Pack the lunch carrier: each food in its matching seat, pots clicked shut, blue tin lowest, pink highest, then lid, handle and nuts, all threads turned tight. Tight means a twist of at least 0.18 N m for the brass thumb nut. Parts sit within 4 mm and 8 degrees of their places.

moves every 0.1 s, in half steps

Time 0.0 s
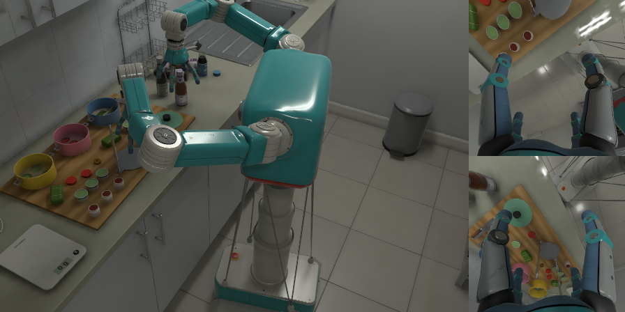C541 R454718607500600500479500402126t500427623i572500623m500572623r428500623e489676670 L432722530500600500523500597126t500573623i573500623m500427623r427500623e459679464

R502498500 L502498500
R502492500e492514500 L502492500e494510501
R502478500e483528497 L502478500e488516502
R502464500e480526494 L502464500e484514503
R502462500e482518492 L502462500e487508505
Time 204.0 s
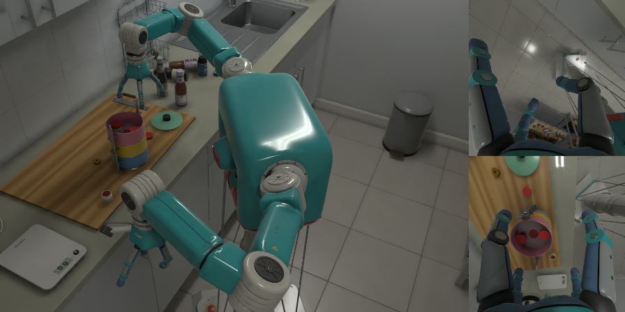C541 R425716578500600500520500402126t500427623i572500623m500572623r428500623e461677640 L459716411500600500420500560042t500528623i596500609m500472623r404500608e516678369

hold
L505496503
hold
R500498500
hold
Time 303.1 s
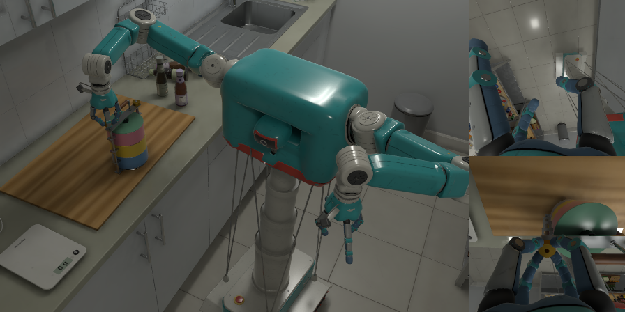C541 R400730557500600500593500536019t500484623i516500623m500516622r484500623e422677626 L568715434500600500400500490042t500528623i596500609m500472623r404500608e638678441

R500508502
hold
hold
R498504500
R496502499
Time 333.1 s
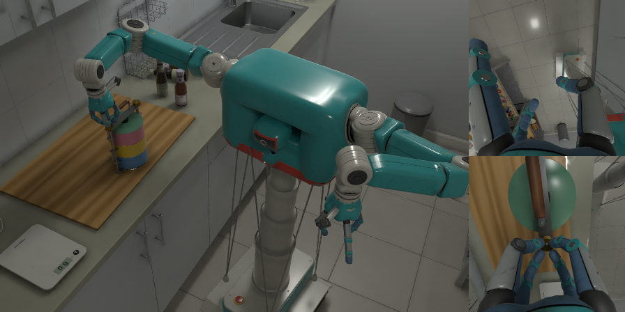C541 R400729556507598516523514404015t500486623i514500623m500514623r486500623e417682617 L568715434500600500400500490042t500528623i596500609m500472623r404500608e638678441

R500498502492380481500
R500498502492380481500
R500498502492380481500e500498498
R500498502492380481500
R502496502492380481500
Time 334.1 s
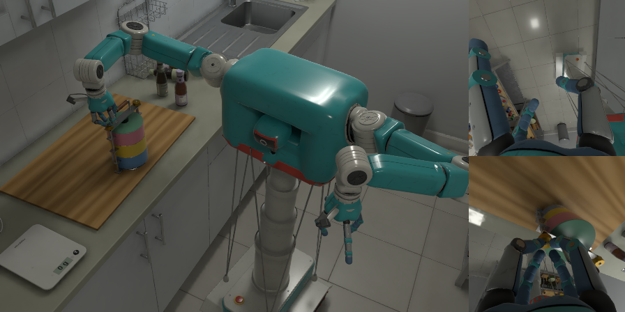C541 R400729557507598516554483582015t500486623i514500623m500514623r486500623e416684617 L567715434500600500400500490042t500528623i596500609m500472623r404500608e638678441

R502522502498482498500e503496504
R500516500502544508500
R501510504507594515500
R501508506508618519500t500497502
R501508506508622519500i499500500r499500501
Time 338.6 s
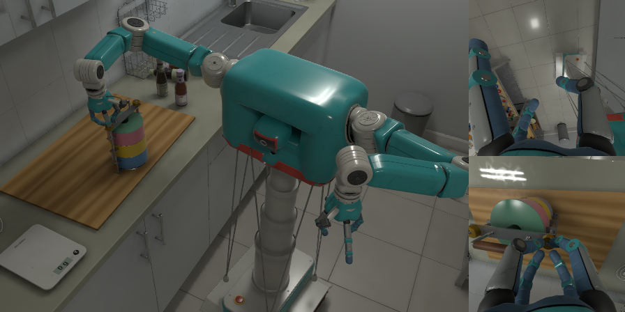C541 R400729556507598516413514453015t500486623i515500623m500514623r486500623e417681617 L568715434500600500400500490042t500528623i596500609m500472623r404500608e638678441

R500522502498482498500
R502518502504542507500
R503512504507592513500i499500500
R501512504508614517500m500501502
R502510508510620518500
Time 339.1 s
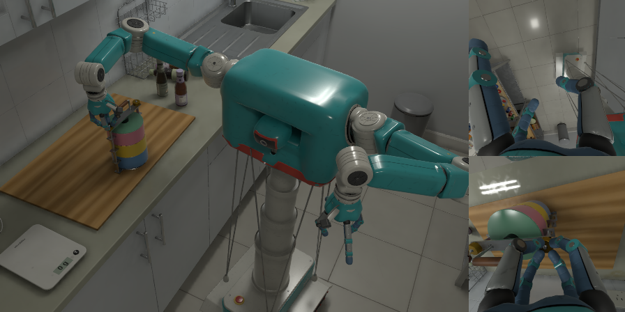C541 R400731556506599515402509483013t500486623i514500623m500512621r486500623e417681618 L568716433500600500400500490042t500528623i596500609m500472623r404500608e638678441

R504508507510622518500m500503504
R504508507508622517500m500504504
R503508505508620517500m500505504r501500500
R503508505510620518500m500507504
R503508505510620518500m500508504
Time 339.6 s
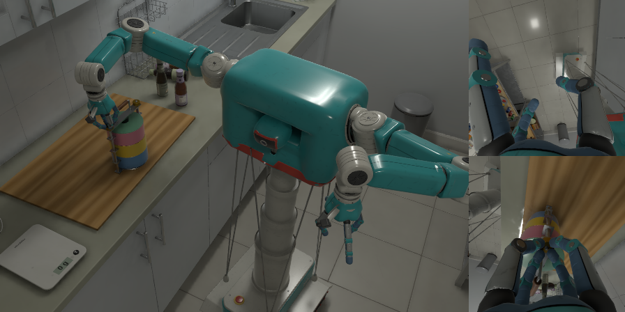C541 R400731556507599515439492579010t500486623i515500624m500510622r486500623e417681617 L568715433500600500400500490042t500528623i596500609m500472623r404500608e638678441

R501508506508612517500i499500499m500509504
R501508506504572511500m500510504
R501508506503530504500m500510504
Rm500510504
Rm500510504
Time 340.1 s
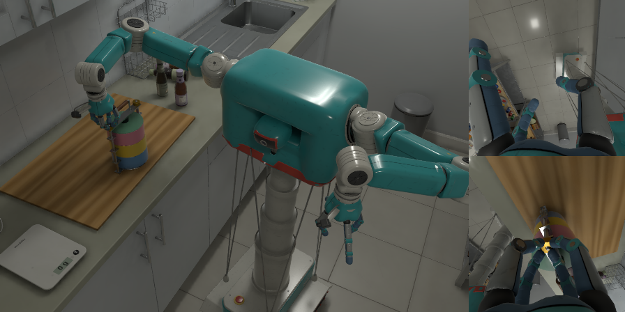C541 R400732556507599515500485599012t500486623i515500623m500511622r485500623e417681618 L568715433500600500400500490042t500528623i596500609m500472623r404500608e638678441

R501504506m500511504
R501494506
R501482506500494498500t500501500i498500500m500511504r501500499
R501482504496458493500m500503501
R502490502495420487500m500495498e502492502
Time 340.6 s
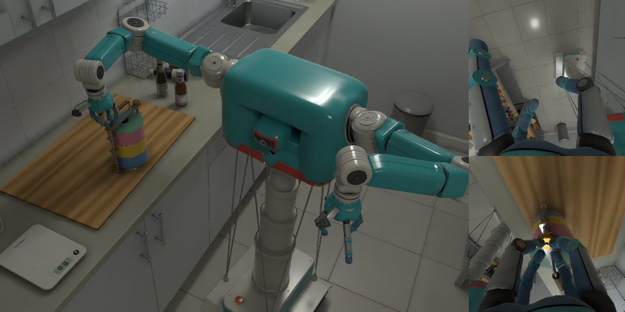C541 R400729556507599515486486598022t500486623i514500623m500521626r487500623e417681618 L567715434500600500400500490042t500528623i596500609m500472623r404500608e638678441

R502496502495402485500i501500500m500493497r499500500
R500496500492398483500i501500500r499500501
R500498502492396483500
R500498502494396483500
R500498502494396483500
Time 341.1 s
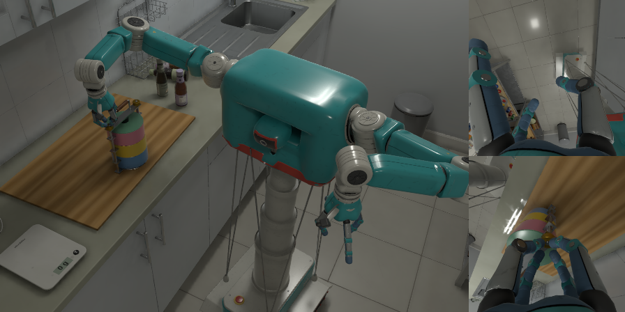C541 R400729557507598516412498547015t500486623i514500623m500515623r486500623e417680618 L568715434500600500400500490042t500528623i596500609m500472623r404500608e638678441

R500498500494396483500
R500498500492396483500
R500498502492396481500
R502498502494396481500
R502498502495404485500t500496500i504500500m500503500r496500500
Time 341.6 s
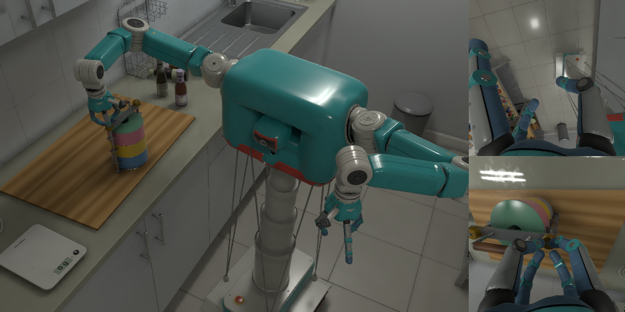C541 R400729557507598516408513463015t500486623i514500623m500515623r486500623e417681618 L568715434500600500400500490042t500528623i596500609m500472623r404500608e638678441

R500498500492438493500t500491500i509500500m500508500r492500500
R500498502492478500500i508500500
R503498504492496502500
R502498502493500504500
R500498502493500504500
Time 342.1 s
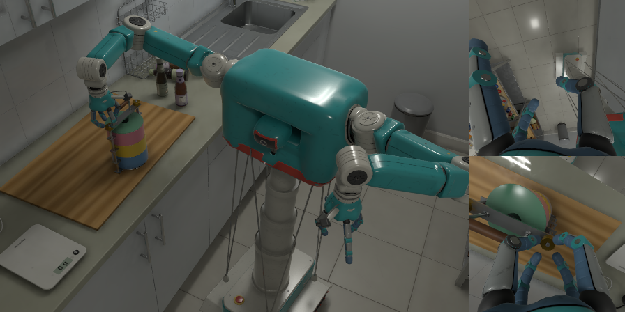C541 R400729557505599511428511431031t500478623i522500623m500522623r478500623e418680620 L568715434500600500400500490042t500528623i596500609m500472623r404500608e638678441

R500498502493500504500
R500498502493502504500
R500498502493500504500
R500498502492500502500
R502498502492500502500
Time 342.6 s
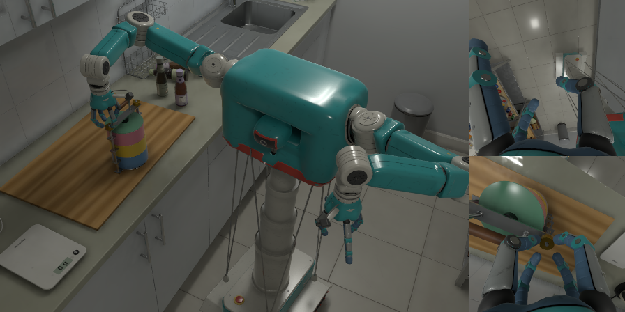C541 R400730557502600504428504431032t500478623i523500623m500523623r478500624e421678624 L568715434500600500400500490042t500528623i596500609m500472623r404500608e638678441

R502500502493500504500
R500504502495500503500
R500512502
R500516502
R500512502
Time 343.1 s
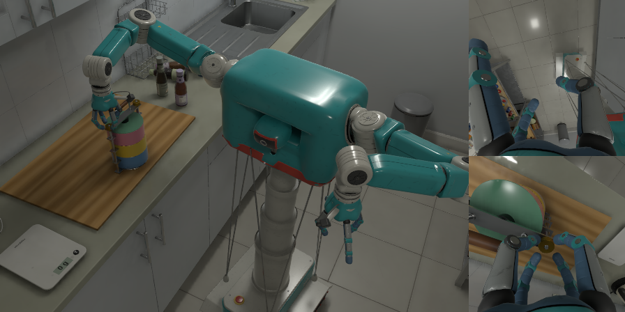C541 R400732557500600500428500431032t500478623i523500623m500523623r478500624e422677626 L567715434500600500400500490042t500528623i596500609m500472623r404500608e638678441

Rt500504500i496500500m500495500r505500500
R502500502t500505500i495500500r506500500
Rt500505500i495500500m500494500r506500500
R500500500t500505500i495500500m500494500r506500500
Rt500500499i495500500m500499500r501500499
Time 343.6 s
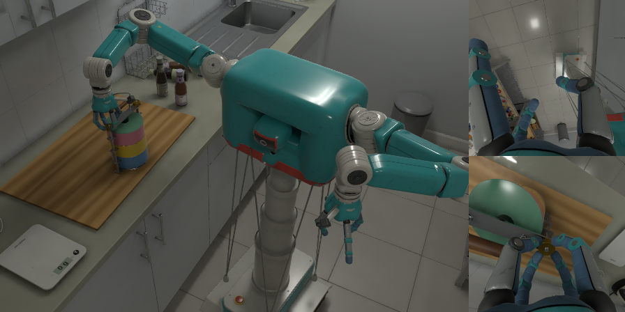C541 R400733557500600500428500431023t500482624i518500624m500518624r482500625e422677626 L568715434500600500400500490042t500528623i596500609m500472623r404500608e638678441

Rt500512494i483500492m500482491r519500490
Rt500524485i469500478m500468477r534500476
R500502500t500526484i467500474m500466474r536500473
R500502500498502500500t500525483i467500474m500466474r535500472
R500502500498514500500t500527481i465500470m500464470r538500468
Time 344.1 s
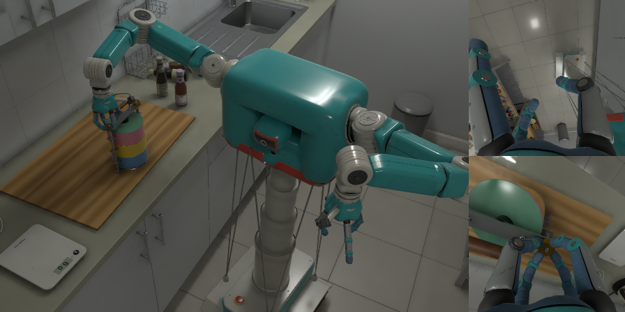C541 R400734557500600500427500432018t500484622i516500622m500515622r484500623e422677626 L568715434500600500400500490042t500528623i596500609m500472623r404500608e638678441

R500502500500526500500t500529478i462500466m500462465r540500464
R500500500500536500500
R500500500500542500500i463500467m500462466
R500500500500540500500t500528479
R500500500500532500500
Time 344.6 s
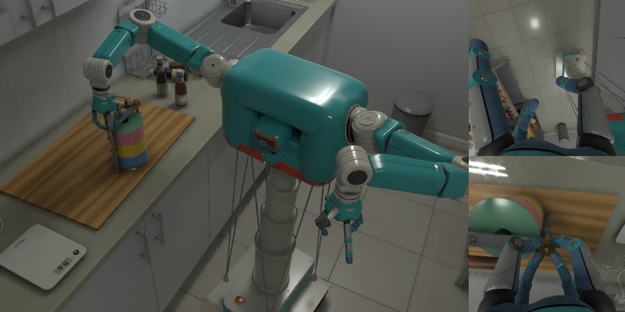C541 R400734557500600500410500457018t500484622i515500622m500515622r484500622e422677626 L568715434500600500400500490042t500528623i596500609m500472623r404500608e638678441

R500500500500520500500
hold
hold
R500500500498514500500
R500500500498526500500
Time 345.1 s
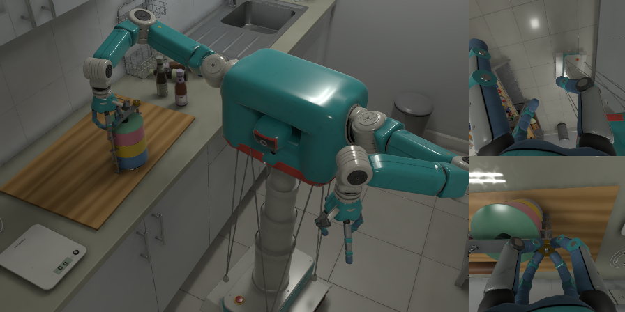C541 R400734557500600500405500470018t500484622i515500622m500515622r484500622e422677626 L568715434500600500400500490042t500528623i596500609m500472623r404500608e638678441

R500500500500530500500
R500500500500526500500
R500500500500516500500
hold
hold
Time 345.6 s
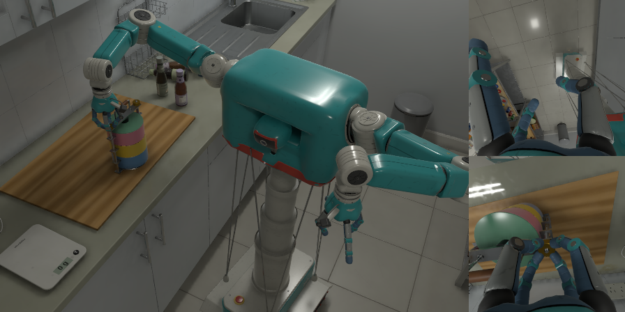C541 R400734557500600500401500484017t500485622i515500622m500515622r484500622e422677626 L568715434500600500400500490042t500528623i596500609m500472623r404500608e638678441

R500500500500504500500t500522486i469500477m500468477r533500476
Rt500508496i488500494m500488494r513500494
Rt500499500i501500500m500501500r499500500
R502500500498504500500t500498500i502500500m500502500r498500500
R502496500t500497500i503500500m500502500r498500500
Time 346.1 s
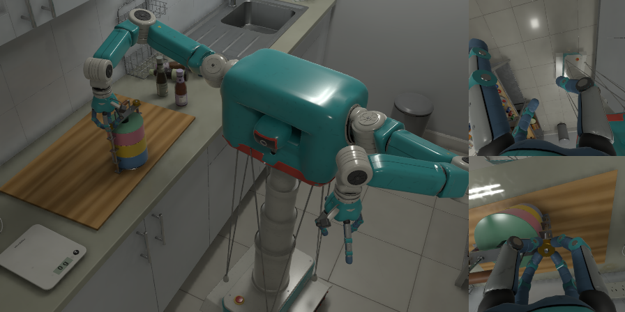C541 R400734557500600500401500486023t500482622i517500622m500518623r481500623e422677626 L568715434500600500400500490042t500528623i596500609m500472623r404500608e638678441

R502484500t500497500i503500500m500503500r497500500
R500458500t500495500i505500500m500505500r495500499
R500434502t500497501m500505500r496500500
R504424501t500498501i504500501
R509428496t500495501i506500501m500505501r495500501
